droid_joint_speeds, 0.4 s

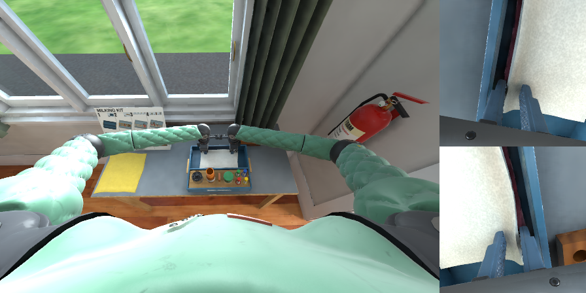R joints 47 34 -84 98 52 -78 -24, 640 -85 44, -1 0 -100, 100 1 -1, 20. L joints 50 35 -88 99 54 -75 -21, 639 95 47, -1 0 -100, -100 -1 1, 20. Torso joints 887. Base. Head 0 57. Camera 134 0 902, 53 0 -85, 0 -100 0

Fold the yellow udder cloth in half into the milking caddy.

[0.01, 0.01, 0.01, 0.03, 0.01, -0.03, 0.01, 0.82, 0.01, 0.01, 0.01, 0.03, 0.01, -0.03, 0.01, 0.82, 0.000, 0.000, 0.000, 0.000, 0.00, 0.00]
